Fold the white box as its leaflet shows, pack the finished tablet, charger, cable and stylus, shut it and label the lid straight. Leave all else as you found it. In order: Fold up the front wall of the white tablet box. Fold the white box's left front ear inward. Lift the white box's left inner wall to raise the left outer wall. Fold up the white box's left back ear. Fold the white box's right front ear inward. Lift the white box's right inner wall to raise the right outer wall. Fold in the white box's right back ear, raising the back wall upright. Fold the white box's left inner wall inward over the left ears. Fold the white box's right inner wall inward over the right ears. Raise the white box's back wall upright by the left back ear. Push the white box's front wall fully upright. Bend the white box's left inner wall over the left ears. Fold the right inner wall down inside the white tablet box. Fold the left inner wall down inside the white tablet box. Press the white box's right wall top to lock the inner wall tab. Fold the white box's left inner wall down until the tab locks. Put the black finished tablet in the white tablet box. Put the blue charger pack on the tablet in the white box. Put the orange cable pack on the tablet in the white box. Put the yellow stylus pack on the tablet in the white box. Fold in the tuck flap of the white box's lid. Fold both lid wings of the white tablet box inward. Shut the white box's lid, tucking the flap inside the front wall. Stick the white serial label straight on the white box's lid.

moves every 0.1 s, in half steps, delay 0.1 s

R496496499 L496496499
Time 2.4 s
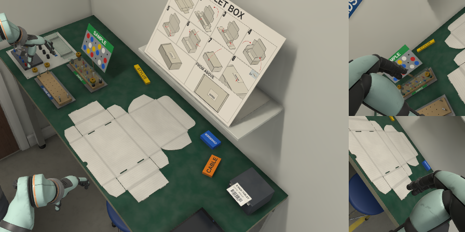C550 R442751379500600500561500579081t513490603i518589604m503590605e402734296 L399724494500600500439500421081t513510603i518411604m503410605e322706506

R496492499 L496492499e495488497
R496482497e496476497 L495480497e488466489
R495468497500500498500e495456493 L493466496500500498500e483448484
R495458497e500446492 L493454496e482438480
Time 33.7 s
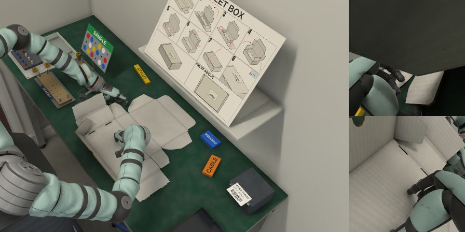C550 R468803460499600501443499582055t511493604i512583606m505537561e475750371 L460804514528596495405529513028t513489590i513433591m505464562e374718514

L523460468510522512500
L523456466511528515500
L528462461513530517500
L531470457515530515500t501499500
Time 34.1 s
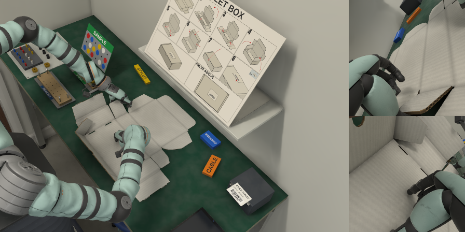C550 R468803460499600501443499582055t511492604i512583606m505537561e475750371 L465798508522598498407522528029t513490591i513433591m505464562e384708513

L532480454516530513500
L532494454514532513500t500499500
L530506453512532511500
L527518457511530508500
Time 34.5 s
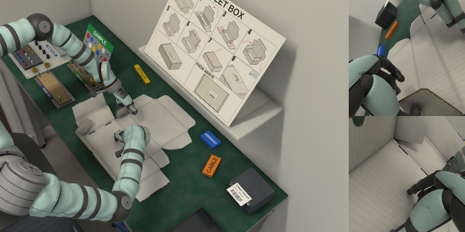C550 R468803460499600501443499582055t511493604i512583606m505537561e475750371 L471794498512599505414508551028t513489591i513433591m505464562e400698504

L524526462511528506500
L519530469507524504500e521538468
L510526480502518500500e505542487
L495490505498508502500e489504512
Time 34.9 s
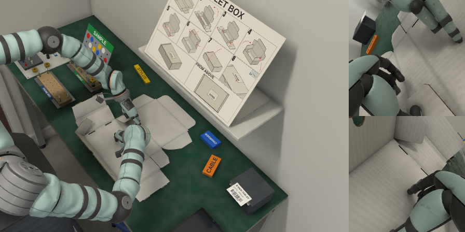C550 R468803460499600501443499582055t511493604i512583605m505537561e475750371 L476799490509599510427500569028t513489591i513433591m505464562e409702494

L478450526495500505500e476462536
L471428531491498506500e472440539
L470428526490498508500e473442533
L480452518493500507500
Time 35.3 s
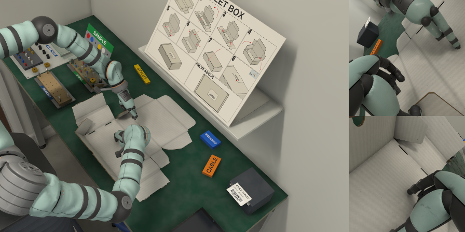C550 R468803460499600501443499582055t511493604i512583605m505537561e475750371 L472790493506600505429500571028t513489591i513433591m505464562e405697499

hold
L500496502
hold
hold
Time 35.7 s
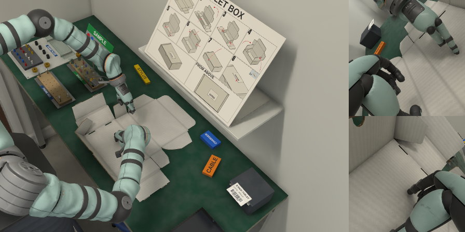C550 R468803460499600501443499582055t511493604i512583605m505537561e475750371 L470786495504600503429500571028t513489591i513433591m505464562e403692502

hold
hold
R498502498 L488498467500500502500t500502500i500498500
R499480494498502500500m500500501 L477498432497500504500t500507505i500492506
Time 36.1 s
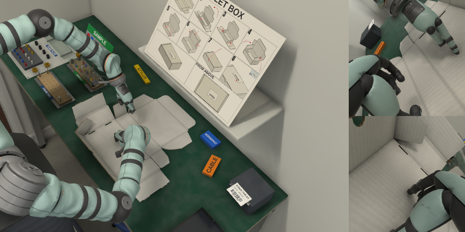C550 R468803460499600501443499582055t511493604i512583606m505537561e475750371 L470786495504600503429500571028t513489591i513433591m505464562e403692502

R504458482502508500500t502501500 L472508419497500504500t500511511i500487513
R504446468505514503500t501502500i500498500m500500501 L468524420497500504500t500514512i500485512
R504448462507518504500t501504501i501496501 L467536424497500504500t499511509
R506454460507520504500t501514502i501486502m500500498 L471544433497500504500t500507504
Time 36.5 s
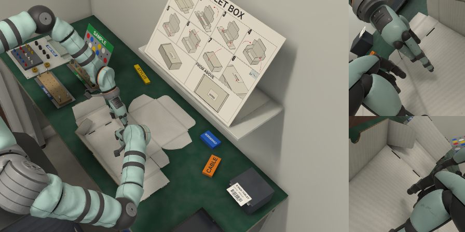C550 R469794456498600503449497586051t513495605i512582606m505536562e479749365 L464790477501600501429500571050t513502603i513416604m505464562e403689502

R507466458509524506500t500502498i500498497m500500501 L481552461498500502500t500502501
R505478454509530506500t500500496i500500495m500500501 L493556486t500501500
R506482452509532504500t499498493i499502493 L498542500
R502484449510534502500t500502493i500499493 L498526500
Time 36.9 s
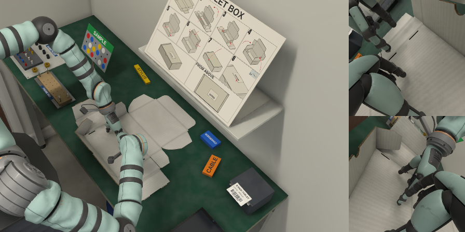C550 R471788446496599510468489594043t513501603i513577603m505536562e479749350 L461801470499600500429500571055t513506605i513415605m505464562e404698500

R498492449512534502500t500504493i500497494 L496514499
R494496448512532502500t500505493i500496494e449524430 L496512499
R494498448510530500500t500505493i500496494 L496514499
R494500448510530500500t500505495i500495495 Lt501498500
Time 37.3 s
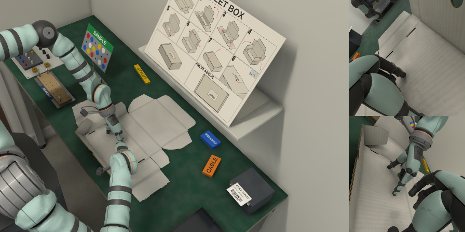C550 R471786435499598520493480598036t513506594i513572595m505536563e471753334 L461803470500600500429501570056t512508604i512415605m505464562e404702500

R491506447510526500500t500505500i501495499m500500499 L498514502
R482514447510520500500t500511499i501490498m500500497 Lt502498501
R478518447509518498500t500502499i500498499m500500499 Lt502497501
R479520451507518497500t500499498i500502499m500500501 Li502500500
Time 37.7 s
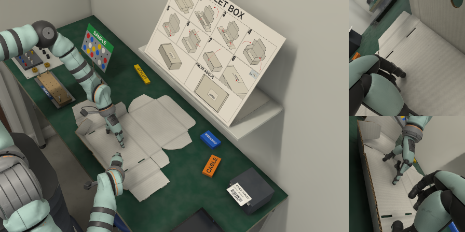C550 R468788423503596527510473596023t513514592i514564591m505537561e457756319 L461803470500600499429501571056t512508604i512415605m505464562e404702500

R485532472504516499500t500496499 Lt502496501
R495546495502514500500
R510544510500512500500
R519534516500510500500
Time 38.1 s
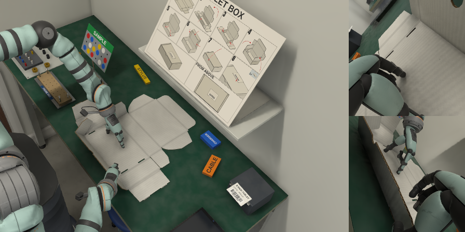C550 R466796419507595530522470593028t513511590i513567591m505537562e443759313 L461803470500600500429501570056t512508604i513415605m505464562e404702500

R514518513 Lt502495501
Li501501500
Lt501495502i501502501
Lt501494502i501504501
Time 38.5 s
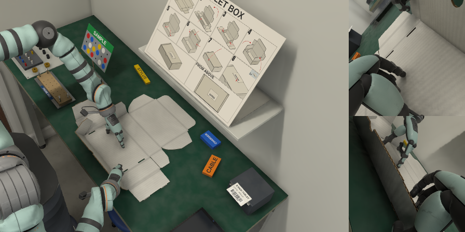C550 R469800421508595530525469592028t513511590i513567591m505537562e441761316 L461803470500600500429500570057t513508604i513414604m505464562e404702500

Li501505502
R502498500 Li502506502
R511490506500494500500 Lt502494502i502507502
R527476518500486500500
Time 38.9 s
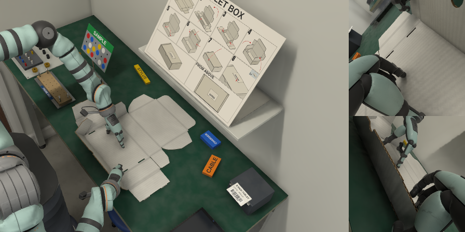C550 R469799421508595530525469592028t513511590i513567591m505537562e441761316 L461803470500600499429501570056t512508604i513415605m505464562e404702500

R532470531500476500500
R526470542500468500500e608460530 Lt502494502i502507502
R514474550500464502500e599460543 Li502508502
R499476555500464502500t499500500 Lt501493502
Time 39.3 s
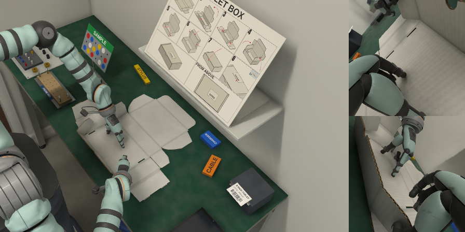C550 R474794428502595530505469595029t513511591i513567591m505537562e460755320 L461803470501600499429501570055t513508604i513416605m505464562e403702500

R482482556500464500500
R467490552500462500500
R456498544500464500500 Lt501492502i501508501
R448506534500466500500
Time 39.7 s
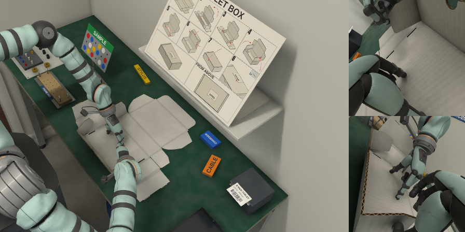C550 R470791440494595530479470593029t513511591i513567591m505537562e475749332 L461803470501600499429501570055t513508604i513416605m505464562e403702500

R443512521500468502500t500501500
R443516507500472502500 Li501509502
R474504499t501501500 Lt501491502i501510502
R526480495500510500500 Li501512503
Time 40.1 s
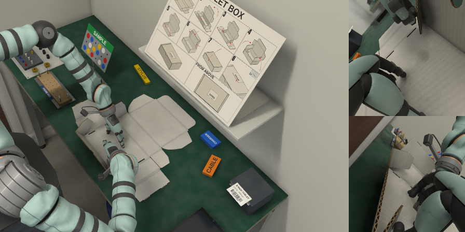C550 R458794443487595527459470586028t512511591i513567591m505537562e478748341 L461803470501600499429501570056t513508604i513415605m505464562e403702500

R555462479500528500500t501500500 Li501513503
R557456452500534500500 Li501514503
R552464445500534500500e486486430
R549482461500528498500 Lt501490502
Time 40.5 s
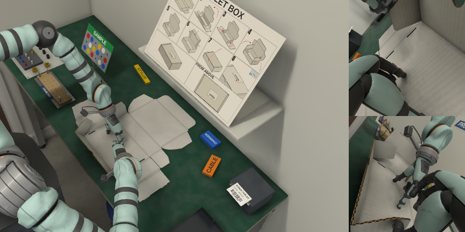C550 R469787436493595529477470592028t513512591i513567591m505537562e479745332 L461803470500600499429501570055t513508604i513416605m505464562e403702500

R548494475500522498500
R550498478500522498500
R555500471501526496500 Li502512502
R565508454499532496500 Lt502489503
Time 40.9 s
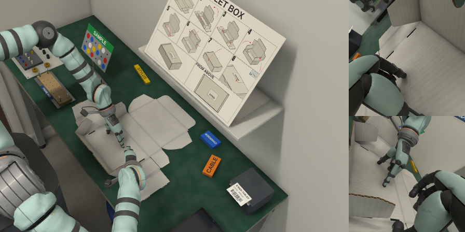C550 R480785430499595531494469595028t513512591i513567591m505537562e476743324 L461803470500600499429501570055t513508604i513416606m505464562e403702500

R559514453499534496500
R541512468499530496500
R529510479498528498500 Lt501489502
R524510482498526500500
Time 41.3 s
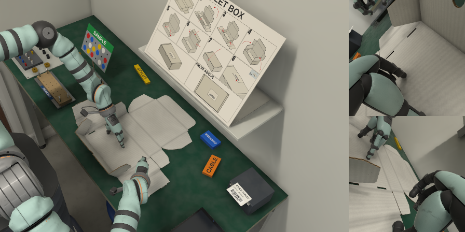C550 R492788421509595529515470594028t513512591i513567591m505537562e470745317 L461803470501600499429501570055t513507604i513416605m505464562e403702500

R522510482496526497500 Lt501489502
R522510482496526497500 Lt501488502
R522512484498528498500 Li501513502
R519518488498528498500
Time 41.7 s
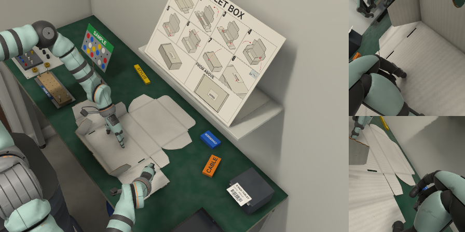C550 R498791417515596525534471590028t513512591i513567591m505537562e461751316 L461803470500600499429501570055t513508604i513416605m505464562e403702500

R515524489498528498500 Li502514503
R513526488498528498500 Lt502487503
R512524490498528498500 Li502514502
R513524488498528498500
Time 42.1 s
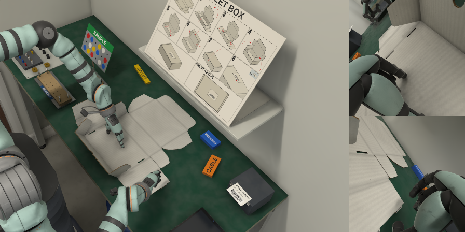C550 R501797414521596521552471581028t513512591i513567591m505537562e450759319 L461803470500600499429501570054t513507604i513417606m505464562e404702500

R510518492500522498500 Li501512502
R505508497
Li501512502
R498498500498500500500 Lt501488502
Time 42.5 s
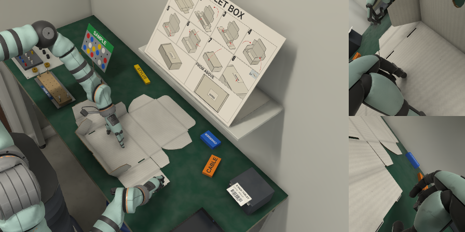C550 R503800412524595518561471574028t513512591i513567591m505537562e442764324 L461803470500600499429501570054t513506605i513416606m505464562e404702500

hold
Li501513502
R500504502
R497518504
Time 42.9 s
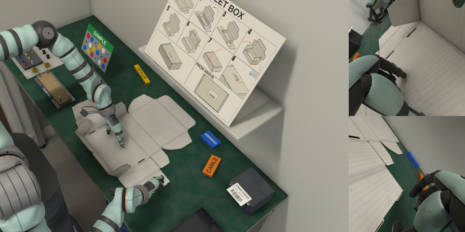C550 R503800412524596517561471574028t513512591i513567591m505537562e442764324 L461803470500600499429501570054t513506604i513416605m505464562e404702500

R495522503 Li501514502
R497516504
R497508504
R495500505
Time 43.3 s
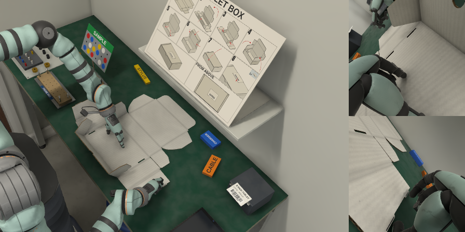C550 R503804413524596517561471574028t513512591i513567591m505537562e441765325 L461803470500600499429501570054t513507604i513417605m505464562e404702500

R493500507t500499500
R494500509
R494494509
R494484507t503499500
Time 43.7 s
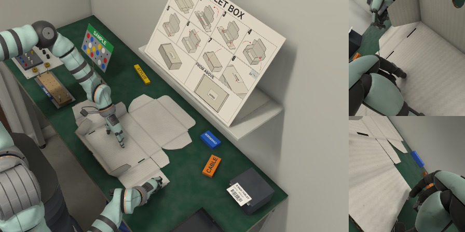C550 R502804413524596517561471574028t511511590i513567591m505537562e440765326 L461803470500600499429501570054t512507604i513417605m505464562e404702500

R494472507t504499500
R494464507502502500500t506499500 Li502513502
R489462512
R484462519t507500500
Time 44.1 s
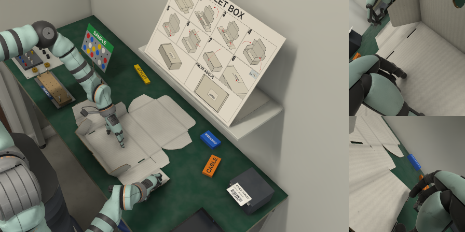C550 R501799414524595518561471574029t509511590i513567591m505537562e441766326 L461803470501600499429501570054t513507604i513417605m505464562e403702500

R481462525t508500500
R476468530t509500500
R475474532t509500500
R475482534t510499500
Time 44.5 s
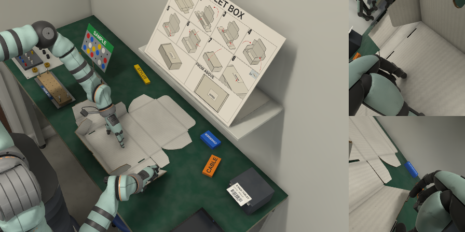C550 R497791418524595518561471574028t510512590i513567591m505537562e440767329 L461803470501600499429501570053t513506604i513417606m505464562e403702500

R490492516503502507500t510499500
R519504488506504522500
R535516466508506532500
R539528459507508534500t502498500 Lt502489502
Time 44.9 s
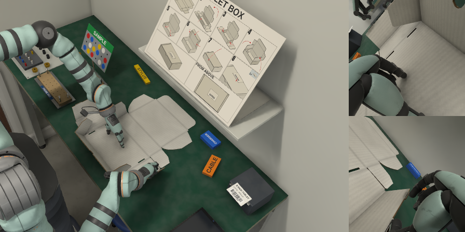C550 R498790419514597520565476572028t518511590i513567591m505537562e441767331 L461803470500600499429501570053t512506605i513417605m505464562e404702500

R532536464510508533500t496500500
R521542476510510531500t494500500
R510544490510512529500e502500502
R497542504513512527500t497500500e493506513
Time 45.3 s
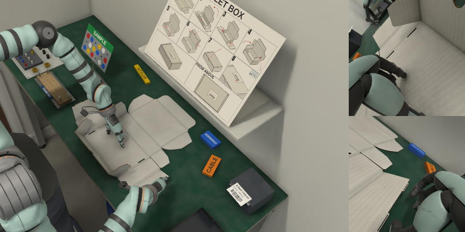C550 R503799412491596526574489566028t515511590i513567591m505537562e447764326 L461803470500600499429501570053t513506605i513417605m505464562e404702500

R487532514510508520500e490508516
R481516523e490510518
R476504530 Lt502490502
R471498533 Li501513502
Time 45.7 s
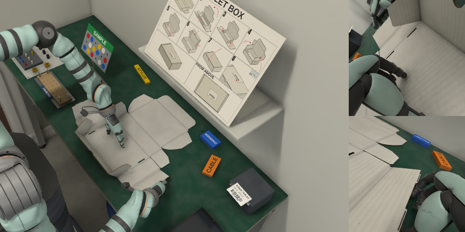C550 R500805416481593533578494562028t513511590i513567591m505537562e445765329 L461803470500600499429501570053t513506605i513417605m505464562e404702500

R468494534i500500501
R470494535 Lt501490502
R473490531
R479482524
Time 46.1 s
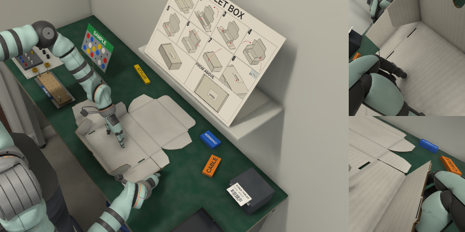C550 R495805422481593533579494562029t513511590i513568591m505537562e442768334 L461803470501600499429501570053t513506604i513417605m505464562e404702500

R484468519
R486454520
R481446525
R473450533t504500500
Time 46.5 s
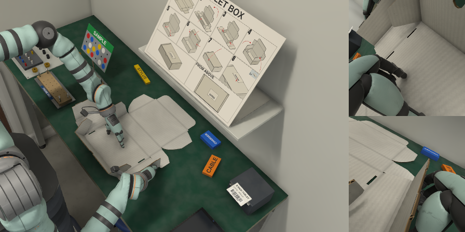C550 R491797426481593533578494562028t510511590i513568592m505537562e441769336 L461803470501600499429501570053t513506604i513418606m505464562e403702500

R467458540500500502500t505499500
R464468544
R464476546t505499500
R465486542e494504529
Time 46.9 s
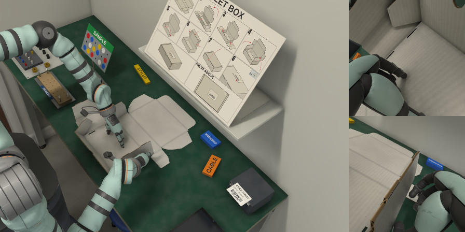C550 R485789433480593532578495562028t513511590i513568592m505537562e440770343 L461803470501600499429501570053t513506604i513417606m505464562e404702500

R484490519e502500509
R514492482t501499500e512496482 Lt502491502
R540500453499496496500
R556514438496490489500t500499500 Li501513502
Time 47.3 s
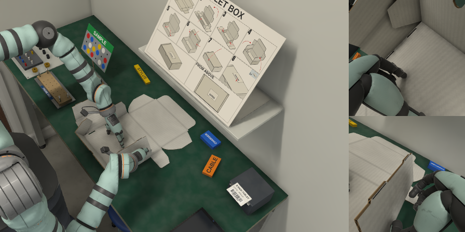C550 R484787435481593532578495562029t515511591i513568592m505537562e440770345 L461803470500600499429501570053t513506605i513417606m505464562e404702500

R565518450497484485500t499500500
R576514479496478481500t498500500
R575510511497474477500
R566512538499472477500
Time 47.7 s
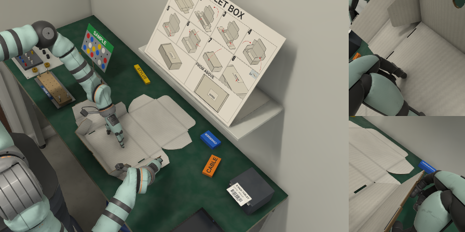C550 R499791427488595527567487573029t514511591i513568592m505537562e451765335 L461803470501600499429501570053t513506605i513417606m505464562e404702500

R556512554500470480500 Lt502491501
R551512558500470480500
R540512551500470480500
R520512541502466482500
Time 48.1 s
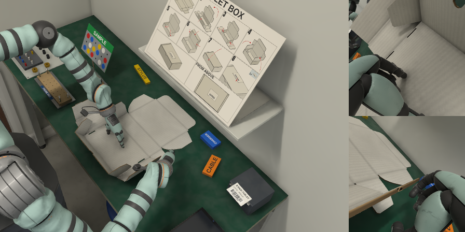C550 R512794438498597526546478586029t513510591i513568592m505537562e465759342 L461803470500600499429501571053t513506604i513417606m505464562e404702500

R504514531503464486500e527484526
R499514526504466489500
R498514528504466489500
R500514529502464488500 Lt501491501
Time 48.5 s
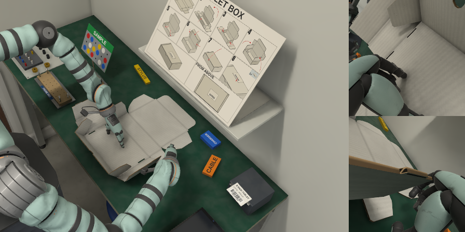C550 R514798445501596528520473594029t513510591i513568592m505537562e472755349 L461803470500600499429501571053t513506604i513417606m505464562e404702500

R500510520502472490500 Lt501492501
R498504510 Lt501493501
Lt501494501
Lt501495500
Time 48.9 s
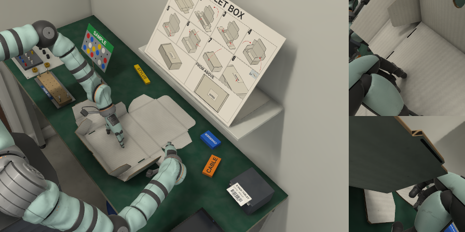C550 R514800448501596529503471596029t513510591i513568592m505537562e474753354 L461803470501600499429501571054t513507604i513417606m505464562e403702500

Lt501496500
hold
R500498502
R499500504 Lt501496501
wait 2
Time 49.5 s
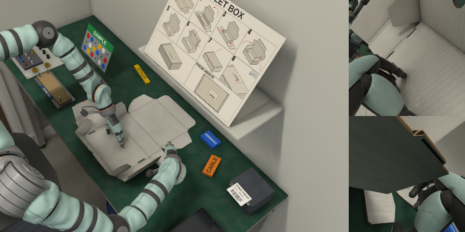C550 R514800448501596529503471596029t513510591i513568592m505537562e474753355 L461803470501600499429501571053t513506603i513417606m505464562e404702500

Lt502496501
Lt502496500
R498500502
R498512502500498500500
R498522502 Lt503496501
R498518502
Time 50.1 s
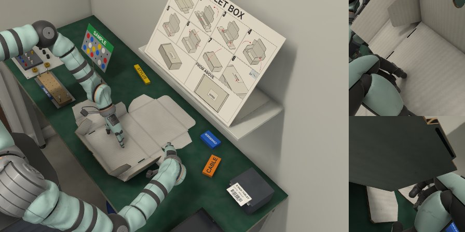C550 R514802449501596529503471596029t513510591i513568592m505537562e474754355 L461803470501600499429501571053t513506603i513417606m505464562e403702500

R498512502
R495504505
R493502507 Lt503496500
R492502511t500501500
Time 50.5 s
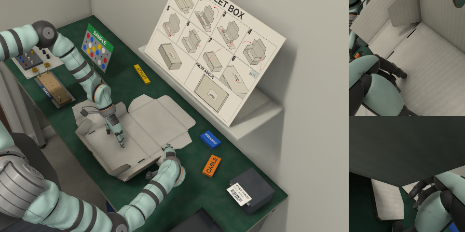C550 R514804449501596529503471596029t513511591i513568592m505537562e473754357 L461803470501600499429501571053t513506604i513418606m505464562e404702500

R492500511
R493490507 Lt504496501
R494476507 Lt503496501
R494466509
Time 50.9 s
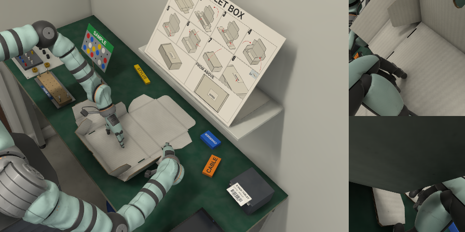C550 R512803450501596529502471596029t511510591i513568592m505537562e473754357 L462803469501600499429501571053t514506603i513418606m505464562e403702500

R489460512t503501499
R484458517 Lt502497501
R486462520t504502499 Lt502497500
R499482504
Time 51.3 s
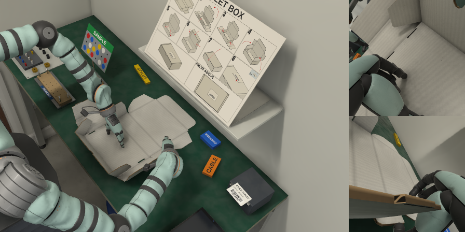C550 R511795452501596529502471596029t511511591i513568592m505537562e475753355 L462803469501600499429501571052t514506604i513418606m505464562e403702500

R515504487 Lt503497500
R522524482t501500500
R519536486t499499500
R509538496
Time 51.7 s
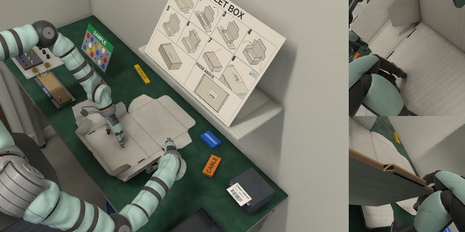C550 R514798450501596529502471596027t515512590i513568592m505537562e476752355 L462803470501600499429501571052t514505603i513418606m505464562e404702500

R498534508
R483520523t499499500 Li500512502
R470504535
R475488532496494499500
